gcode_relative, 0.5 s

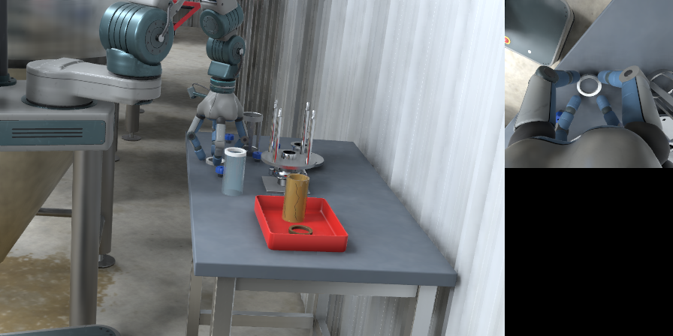R 446 70 22, 0 0 -100, 97 -26 0, 50, tips 0 -34 158, 35 0 158, 0 35 158, -35 0 158. Camera -151 -1603 577, 36 88 -31, 93 -35 10

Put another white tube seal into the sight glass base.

G91 G1 X0.0 Y0.0 Z0.0 A0.0 B0.0 C0.0 S28.6
M100 (thumb) 0.0 8.8 0.0
M100 (index) -8.0 0.0 0.0
M100 (middle) 0.0 -7.9 0.0
M100 (ring) 6.6 0.0 0.0
